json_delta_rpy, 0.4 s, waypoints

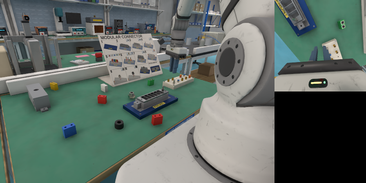R 475 -377 119, 0 1 -100, 94 -33 0, 18. Base. Camera 26 275 346, 67 -61 -42, -66 -75 4

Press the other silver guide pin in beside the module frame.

{"arm": {"position": {"x": 17.6, "y": -52.6, "z": -28.9}, "rotation": {"roll": -0.3, "pitch": -0.1, "yaw": 0.0}}, "base": {"forward": -0.1, "left": 0.0, "turn_left": 0.0}}
